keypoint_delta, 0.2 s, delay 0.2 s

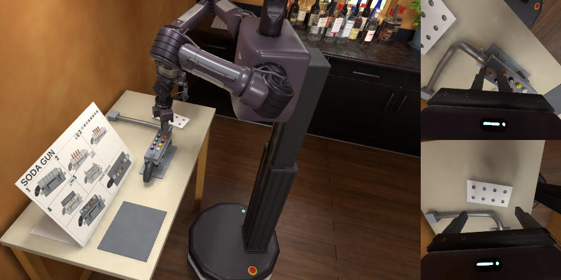R -108 795 1207, 0 100 0, 97 0 -23, 110. L -121 831 1005, 0 100 0, 35 0 -94, 28. Base. Camera 1812, 6 66 75, 100 -9 0

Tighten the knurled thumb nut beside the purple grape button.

R500500500500500500500500500 L497462497515501463487501538 B500500500
